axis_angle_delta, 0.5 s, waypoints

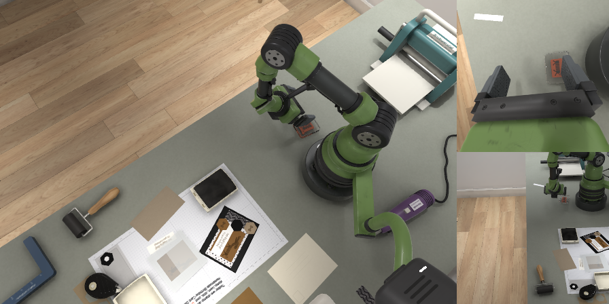R 119 -163 66, -63 -43 -65, -57 82 0, 94. Camera 283 366 870, 2 -41 -91, -99 -12 3

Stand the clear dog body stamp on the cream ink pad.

position: -3.2 2.6 -2.3; rotation: -0.04 0.00 -1.00 2.1; gripper: 7.8
